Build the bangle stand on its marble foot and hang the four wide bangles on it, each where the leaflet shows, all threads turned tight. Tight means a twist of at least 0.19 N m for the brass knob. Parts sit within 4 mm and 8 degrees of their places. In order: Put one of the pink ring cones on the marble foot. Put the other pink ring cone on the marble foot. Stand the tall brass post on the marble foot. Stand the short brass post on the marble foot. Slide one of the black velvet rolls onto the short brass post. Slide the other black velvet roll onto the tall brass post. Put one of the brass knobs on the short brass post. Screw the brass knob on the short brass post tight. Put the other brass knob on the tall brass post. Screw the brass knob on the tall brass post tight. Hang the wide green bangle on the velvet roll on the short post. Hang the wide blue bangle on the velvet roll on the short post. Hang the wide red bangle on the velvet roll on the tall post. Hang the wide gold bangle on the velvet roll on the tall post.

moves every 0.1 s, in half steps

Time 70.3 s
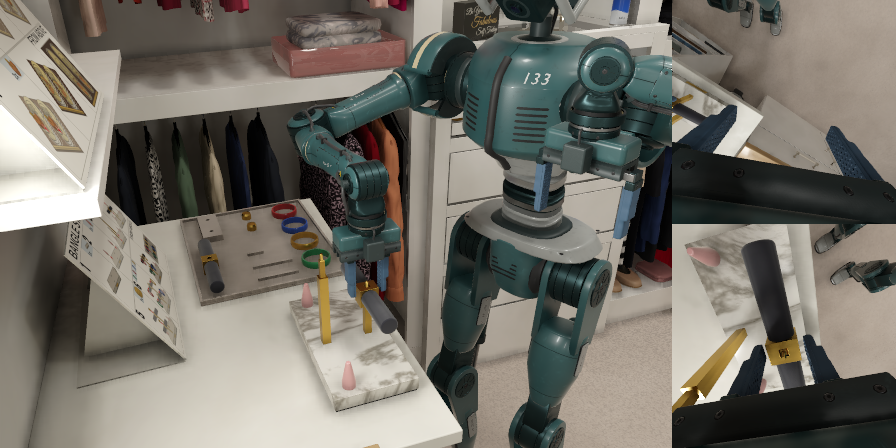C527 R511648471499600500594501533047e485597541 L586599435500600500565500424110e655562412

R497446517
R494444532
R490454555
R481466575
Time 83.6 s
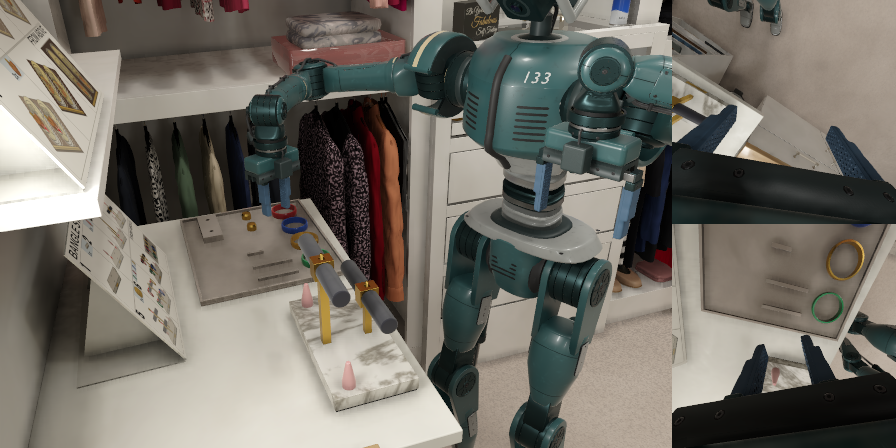C527 R464636532499600499568501574042e483584602 L586599435500600500565500424110e655562412

R461534599500478500500
R459536599500478500500
R459536597500480500500
R459536599500480500500
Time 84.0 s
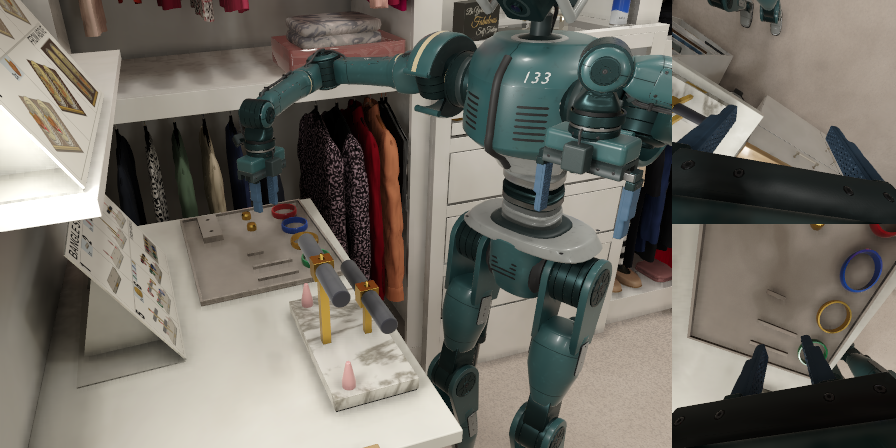C527 R455643553500600499555501584042e491581617 L586599435500600500565500424110e655562412

R461536599500478500500
R461536599500478500500
R459536599500478502500
R459538599500478502500
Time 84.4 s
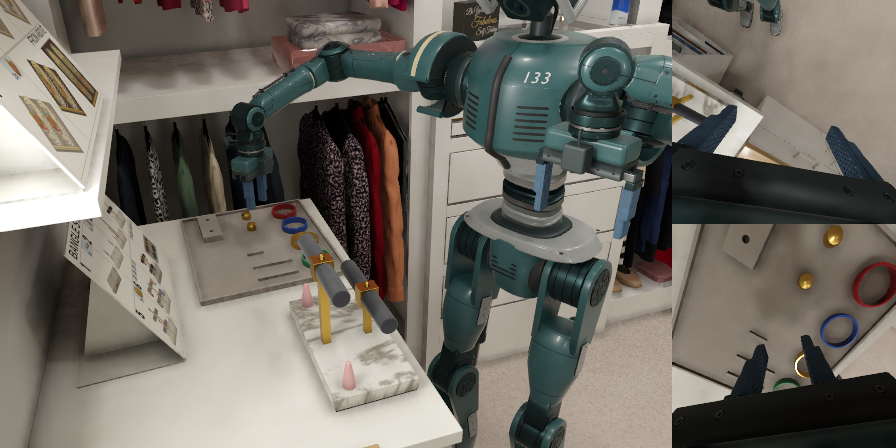C527 R446651574499600499541502591042e498578625 L586599435500600500565500424110e655562412

R461536599502478500500
R460536601502478500500
R459536597500480500500
R464534590500480500500
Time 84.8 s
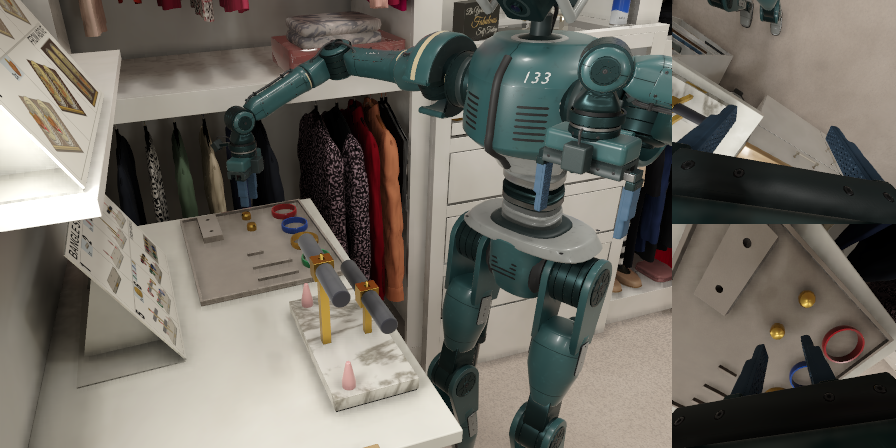C527 R438659595500600499527501596042e500577627 L586599435500600500565500424110e655562412

R468530581500482502500
R476522559500486502500
R484514535
R493506516500496500500
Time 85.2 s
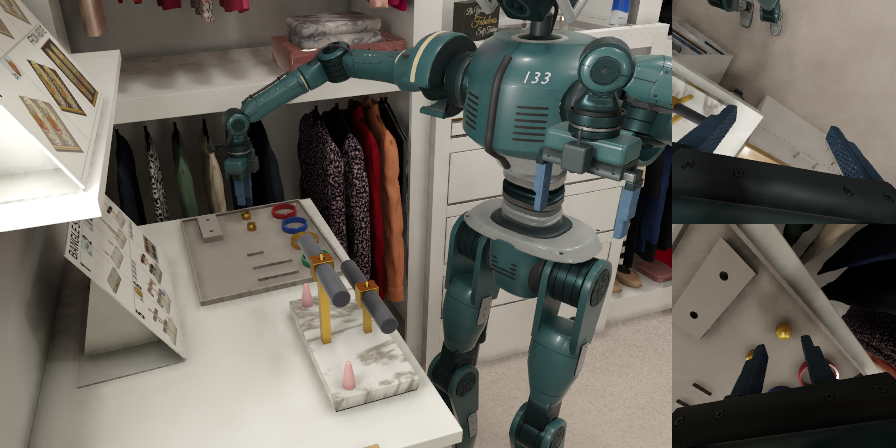C527 R433663606500600499519502598042e499578626 L586599435500600500565500424110e655562412

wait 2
R500500500
hold
R500508500
R500518498
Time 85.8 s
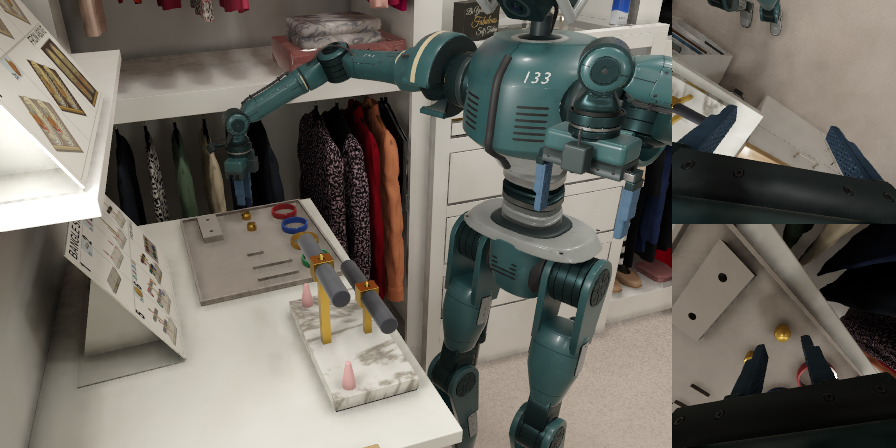C527 R433664606499600498518502598042e499578626 L586599435500600500565500424110e655562412

R500530498
R500538498
R500542500
R500538500
